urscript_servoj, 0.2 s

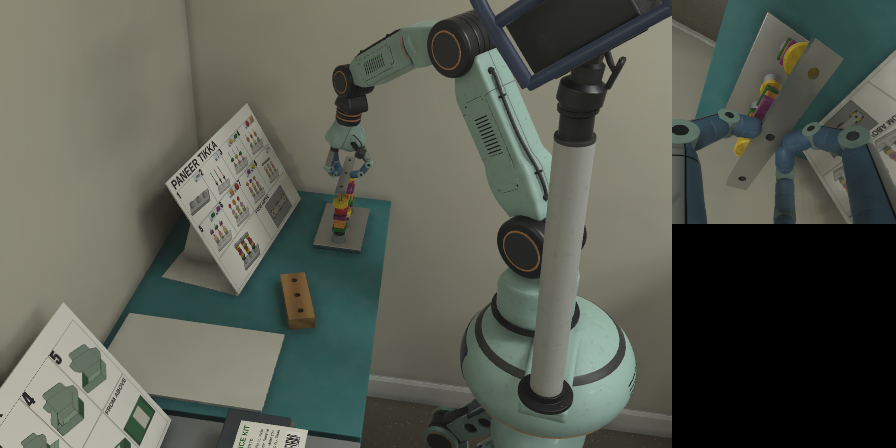R joints 28 25 95 8 49 -47, 465 -239 165, 8 0 -100, 97 24 8, 15, tips 0 -30 133, 5 5 131, -7 5 130. Torso joints 269. Base. Camera -29 1030 978, 30 -76 -58, -92 -39 4
servoj([0.4878, 0.4284, 1.6558, 0.1406, 0.8631, -0.8162])
rq_move(229)
set_thumb([0.000, -0.030, 0.133])
set_index([0.005, 0.005, 0.131])
set_middle([-0.007, 0.005, 0.130])
set_torso([0.269])
set_base([0.000, 0.000, 0.0000])

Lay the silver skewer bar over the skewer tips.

servoj([0.4909, 0.4344, 1.6685, 0.1538, 0.8419, -0.8284])
rq_move(255)
set_thumb([0.000, -0.021, 0.129])
set_index([-0.004, -0.003, 0.122])
set_middle([0.003, -0.001, 0.122])
